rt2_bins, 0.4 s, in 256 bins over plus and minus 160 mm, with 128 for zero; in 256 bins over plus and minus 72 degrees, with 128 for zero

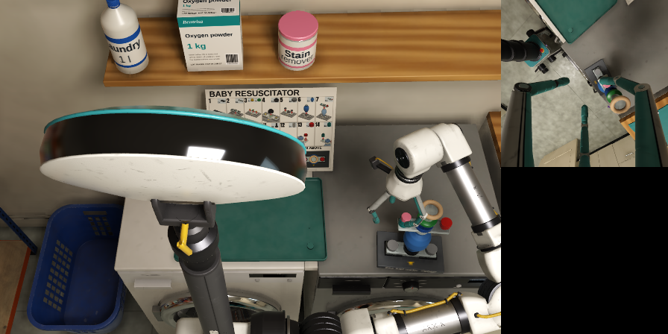R 379 -396 340, 1 -1 -100, 40 -92 1, 71, tips 0 -41 199, 36 21 199, -36 21 199. Base. Camera -262 -110 1564, 54 6 -84, 4 -100 -4

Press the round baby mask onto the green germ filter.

0 126 134 128 128 128 128 152 128 128 128 128 128 128 128 128 128 128 128 128
